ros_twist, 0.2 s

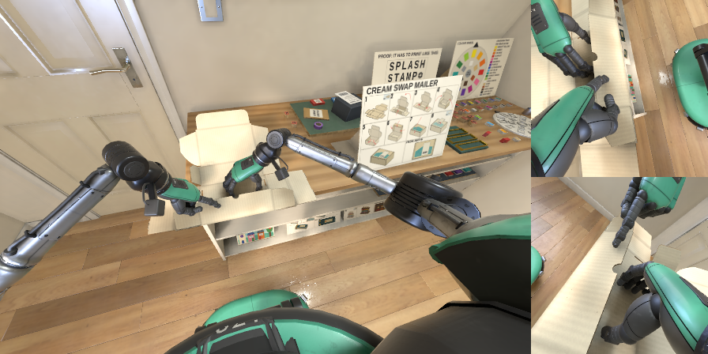R 465 -49 817, 0 1 -100, 3 100 1, 71, tips 15 4 124, 21 89 125, 4 92 125, -12 90 122, -28 91 108. L 385 132 860, -15 35 -92, -35 85 38, 0, tips 26 -84 87, 26 -142 99, 6 -40 64, -10 -38 59, -21 -38 54. Base. Head -14 45. Camera 122 -20 1309, 61 -17 -77, -24 -97 3

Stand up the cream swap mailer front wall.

right_twist: {linear: {x: 0.000, y: 0.000, z: 0.000}, angular: {x: 0.00, y: 0.00, z: 0.00}}
right_gripper: {position: 0.071}
right_thumb: {thumb_x: 0.000, thumb_y: 0.000, thumb_z: 0.000}
right_index: {index_x: 0.000, index_y: 0.000, index_z: 0.000}
right_middle: {middle_x: 0.000, middle_y: -0.005, middle_z: 0.000}
right_ring: {ring_x: 0.000, ring_y: 0.000, ring_z: 0.000}
right_little: {little_x: 0.000, little_y: 0.000, little_z: 0.000}
left_twist: {linear: {x: -0.001, y: -0.002, z: -0.003}, angular: {x: 0.00, y: 0.00, z: 0.00}}
left_gripper: {position: 0.000}
left_thumb: {thumb_x: 0.000, thumb_y: 0.000, thumb_z: 0.000}
left_index: {index_x: 0.003, index_y: -0.019, index_z: -0.020}
left_middle: {middle_x: 0.000, middle_y: 0.000, middle_z: 0.000}
left_ring: {ring_x: 0.000, ring_y: 0.000, ring_z: 0.000}
left_little: {little_x: 0.000, little_y: 0.000, little_z: 0.000}
cmd_vel: {linear: {x: 0.000, y: 0.000}, angular: {z: 0.00}}
head: {pan: 0.00, tilt: 0.00}
